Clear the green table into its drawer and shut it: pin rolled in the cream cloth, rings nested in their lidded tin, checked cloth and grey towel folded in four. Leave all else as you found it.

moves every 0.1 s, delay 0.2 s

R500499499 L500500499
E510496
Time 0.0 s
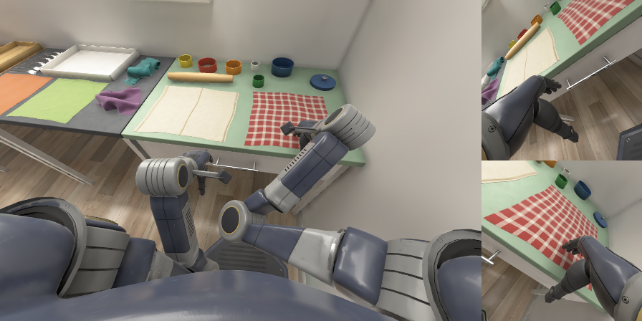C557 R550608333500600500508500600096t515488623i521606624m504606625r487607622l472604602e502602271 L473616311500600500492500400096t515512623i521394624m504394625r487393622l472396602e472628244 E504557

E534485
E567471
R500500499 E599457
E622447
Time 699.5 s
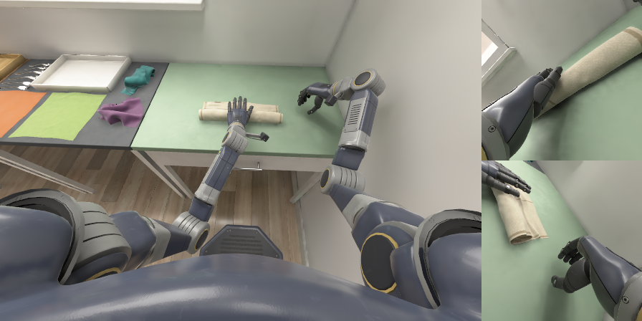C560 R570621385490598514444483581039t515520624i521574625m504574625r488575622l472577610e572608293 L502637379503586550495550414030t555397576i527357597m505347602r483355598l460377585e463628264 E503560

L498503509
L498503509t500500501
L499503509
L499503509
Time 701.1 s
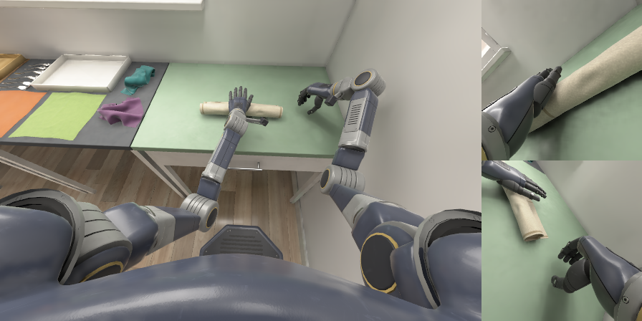C560 R570621385490598514444483581039t515520624i521574625m504574625r488575622l472577610e572609292 L503637396503587549495550413029t554396575i527357597m505347602r483355598l460377585e470622277 E503560

L499503505
L499503502
hold
hold
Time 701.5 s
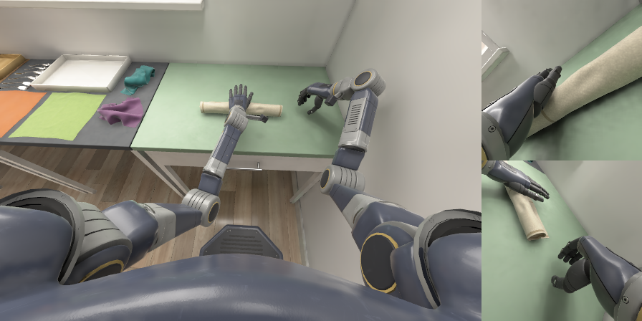C560 R570621385490598514444483581039t515520624i521574625m504574625r488575622l472577610e572609292 L503636399503587549495549413029t555396574i527357597m505347602r483355598l460377585e471621279 E503560

L499503499
hold
L499499499500500500500
L499496499
L499492498502500501500
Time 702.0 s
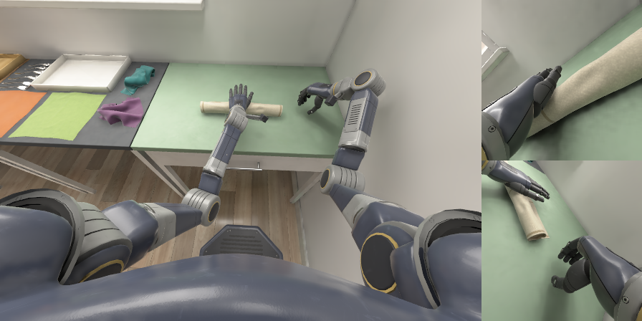C560 R570621385490598514444483581039t515520624i521574625m504574625r488575622l472577610e572609292 L503636399503587549495549413029t555396574i527357597m505347602r483355598l460377585e471621279 E503560

L499488496
L499488492501500501500
L499491483
L499495474
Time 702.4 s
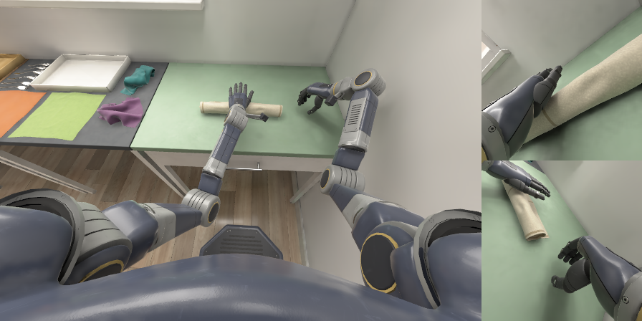C560 R570621384490598514444483581039t515520624i521574625m504574625r488575622l472577610e572609292 L503633397503586550495550414029t556396574i527357597m505347602r483355598l460377585e470621278 E503560

L498499467
L497500463
L498501464
L498503468
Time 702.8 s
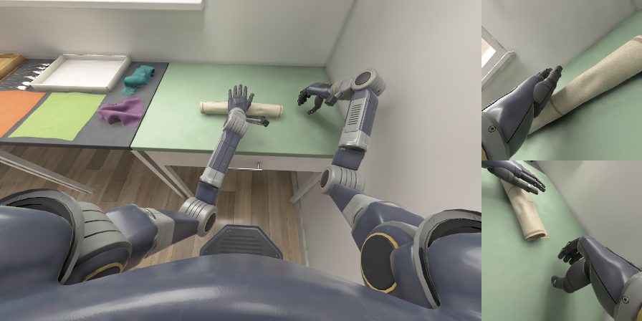C560 R570621384490598514444483581039t515520624i521574625m504574625r488575622l472577610e572609292 L503631386502586551495551414029t556396574i527357597m505347602r483355598l460377585e466626268 E503560

L498507480
L499508491
L500505497
L499502498
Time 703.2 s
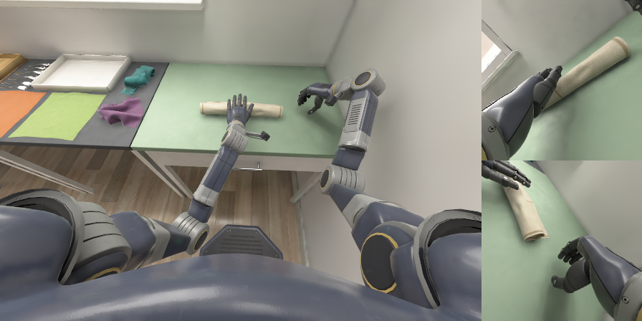C560 R570621385490598514444483581039t515520624i521574625m504574625r488575622l472577610e572609292 L502633375502586551495551414029t556396574i527357597m505347602r483355598l460377585e462629262 E503560

hold
hold
hold
L500500500
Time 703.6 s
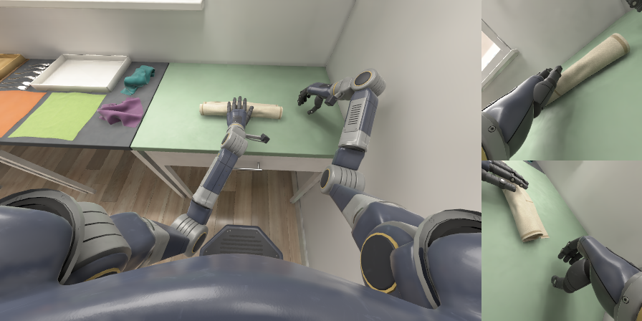C560 R570621385490598514444483581039t515520624i521574625m504574625r488575622l472577610e572608292 L502635374502586550495550414029t556396574i527357597m505347602r483355598l460377585e461629261 E503560

L500501499
L499502498
L499503498
L499503499
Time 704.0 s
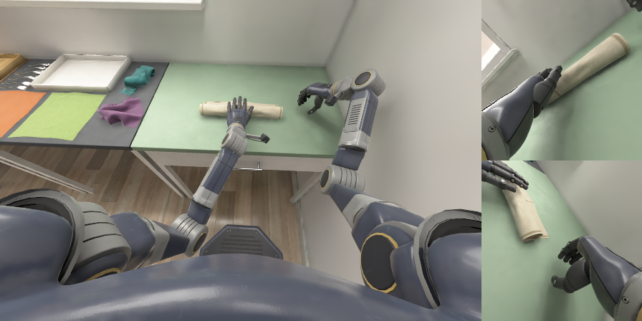C560 R570621385490598514444483581039t515520624i521574625m504574625r488575622l472577610e572609292 L502635374502586550495550414029t556396574i527357597m505347602r483355598l460377585e461629261 E503560

L500503499
L500503499
L500503498
L499503498
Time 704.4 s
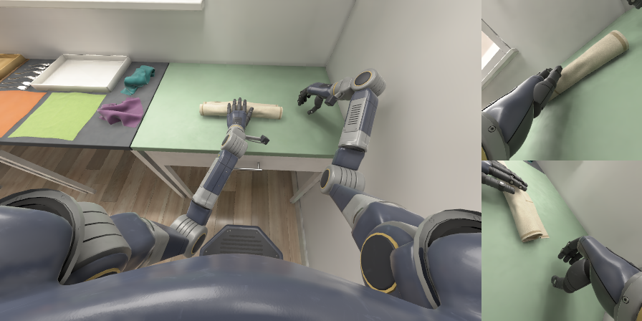C560 R570621385490598514444483581039t515520624i521574625m504574625r488575622l472577610e572609292 L502637374502586550495550414029t556396574i527357597m505347602r483355598l460377585e461629260 E503560

L499503499
L499503499
L499503498
L499503498
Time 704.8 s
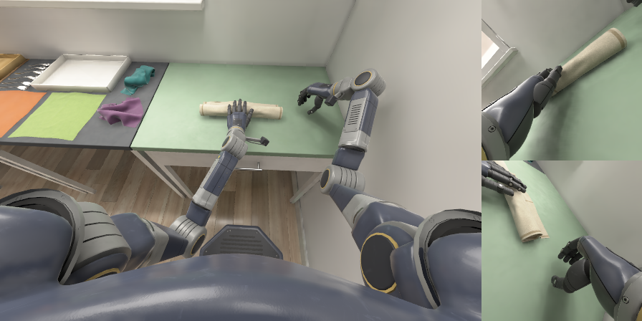C560 R570621385490598514444483581039t515520624i521574625m504574625r488575622l472577610e572609292 L502638374502586550495551414029t556396574i527357597m505347602r483355598l460377585e460629260 E503560

L499504499l499501501
L499504499l499502502
hold
Ll500503504
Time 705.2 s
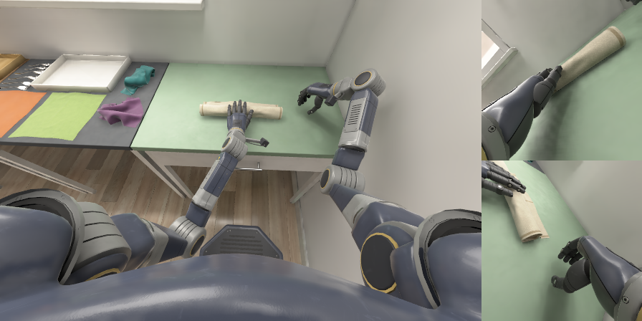C560 R570621385490598514444483581039t515520624i521574625m504574625r488575622l472577610e572609292 L502639374502586551495551414029t556396574i526356596m505347602r483355598l460375583e460629260 E503560

Li501501501
Ll500504504
Ll500504505
hold
L499503501l500504505
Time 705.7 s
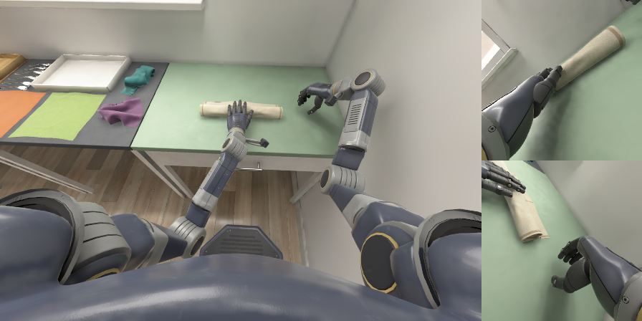C560 R570621385490598514444483581039t515520624i521574625m504574625r488575622l472577610e572608293 L502639374502586551495552414029t556396574i527357597m505347602r483355598l460376583e460629260 E503560

L500503506l500505505
L500503509
L500503509l501505506
L499503509l501506506
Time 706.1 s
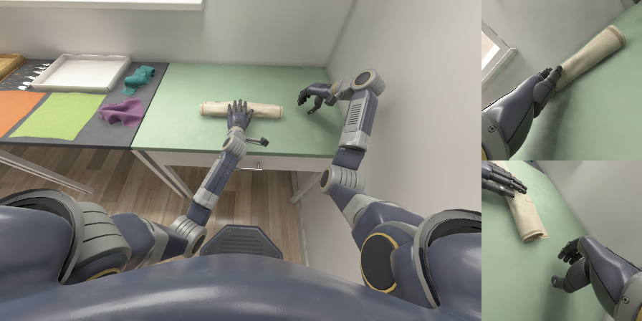C560 R570621385490598514444483581039t515520624i521574625m504574625r488575622l472577610e572609293 L502639376502586552494552415029t556396574i527357597m505347602r483355598l459376583e461629261 E503560

L499503510
L499503510t500500501l501506506
L500503510t499500501l502505506
L500504509
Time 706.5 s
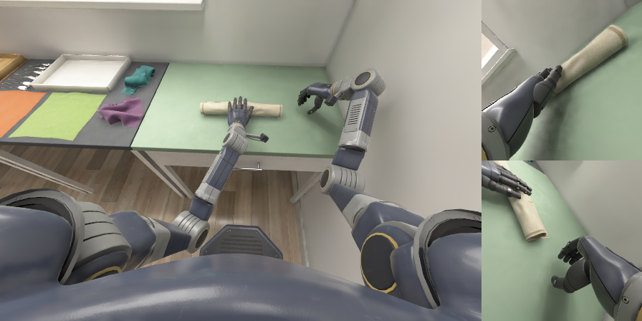C560 R570621385490598514444483581039t515520624i521574625m504574625r488575622l472577610e572609293 L502639380502586552494552415029t556396573i527357597m505347602r483355598l459378585e463628264 E503560

L499504509t499501502
L499504510
L499504510t500501503l501502503
L499504510l501501501
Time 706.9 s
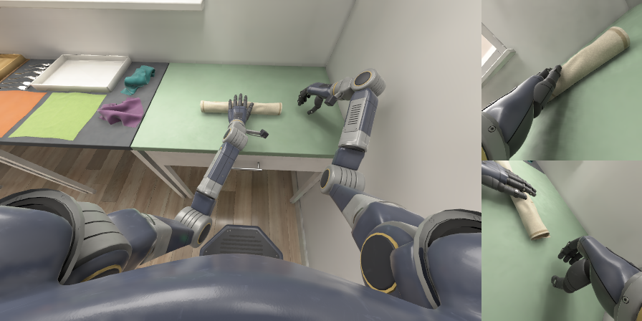C560 R570621385490598514444483581039t515520624i521574625m504574625r488575622l472577610e572609293 L503638384503586552495552415028t556395573i527357597m505347602r483355598l460379588e464627267 E503560

L498504510t500502504
L498504510t501502504l501500500
L498504509l500499499
L498504509t501503504l499497497
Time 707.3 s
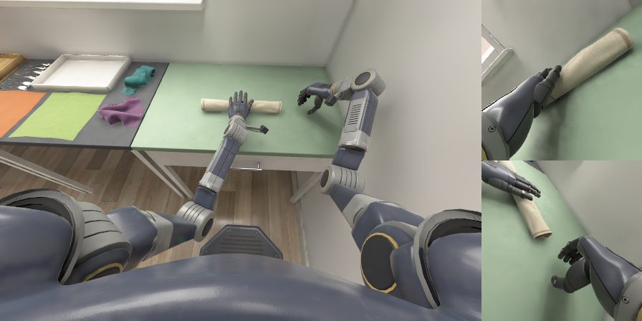C560 R570621385490598514444483581039t515520624i521574625m504574625r488575622l472577610e572608293 L503638389503586551495552414028t555395573i527357597m505347602r483355598l461380589e467625271 E503560

L498504509t502503503l499498497
L498504510t501503504
L499504510
L499504509
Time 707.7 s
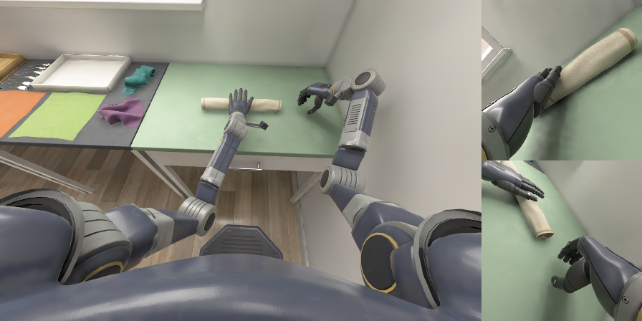C560 R570621385490598514444483581039t515520624i521574625m504574625r488575622l472577610e572609293 L503637393504586551495551414029t555396574i527357597m505347602r483355598l460378586e468624274 E503560

L499504509
L499505510t502502503
L499504510
L498504509t502502502
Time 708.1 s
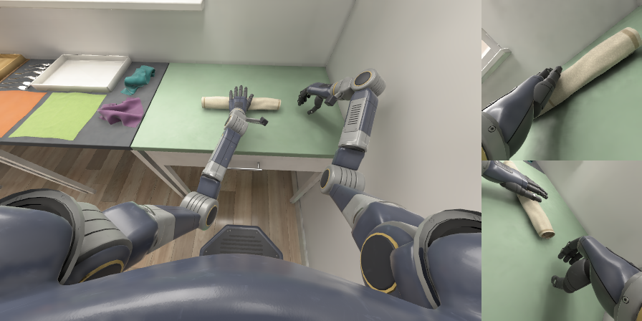C560 R570621385490598514444483581039t515520624i521574625m504574625r488575622l472577610e572609293 L504637398504586551495551414029t555396575i527357597m505347602r483355598l460378585e470622278 E503560

L498504509
L498504509
L499503509
L499503510t501501501
